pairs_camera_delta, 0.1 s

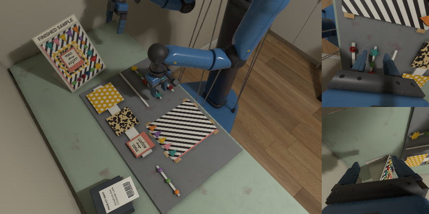R -222 -391 1125, -30 68 67, 59 68 -43, 94. L -10 -71 1034, 0 54 84, -80 50 -32, 48. Base. Camera 1692, 0 -54 -84

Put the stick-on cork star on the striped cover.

R: position x=+0 y=+0 z=+0 | L: position x=+0 y=+3 z=+5 | base forward=+0 left=+0 turn_left=+0.0
